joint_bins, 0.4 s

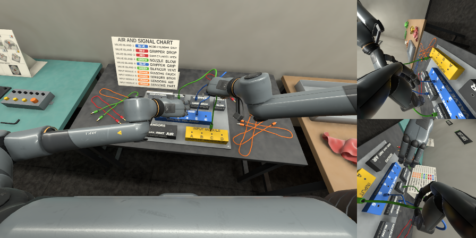R joints 92 84 -121 132 8 -30 48, 534 -163 265, 49 -25 -84, 47 88 1, 0, tips 16 36 107, 25 53 108, 6 45 64, -14 43 56. L joints 37 60 -69 131 18 -36 -7, 481 6 224, 64 -7 -76, 4 100 -6, 29, tips 16 -24 123, 26 -69 125, 6 -70 124, -15 -70 121. Torso joints 775. Base. Head 0 57. Camera 120 0 716, 54 0 -84, 0 -100 0

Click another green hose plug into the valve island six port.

124 133 127 129 120 136 124 0 128 128 128 128 128 128 128 128 128 128 128 128 128 128 128 128 128 128 128 77 128 128 128 128 128 128 128 128 128 128 128 128 128 128 128 128 128 128
